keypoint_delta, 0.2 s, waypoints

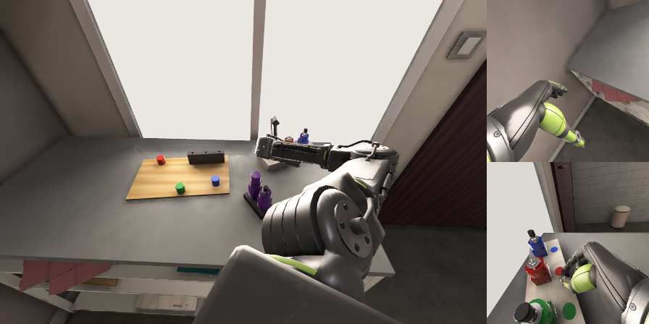R 202 519 634, 12 73 67, 99 0 -17, 3, tips 16 34 124, 16 60 125, 7 44 68, -9 41 61, -21 40 55. L -548 338 73, 0 100 0, 89 0 -46, 96, tips 15 12 123, 21 -106 124, 4 -106 125, -13 -107 122, -28 -104 102. Base. Head -63 41. Camera 570, 0 66 75, 100 0 0

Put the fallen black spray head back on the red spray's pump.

R501481500504500500495500501t500504499i501497499m500500500r500500500l500500500 L500500500500500500500500500 B500500500 E500500
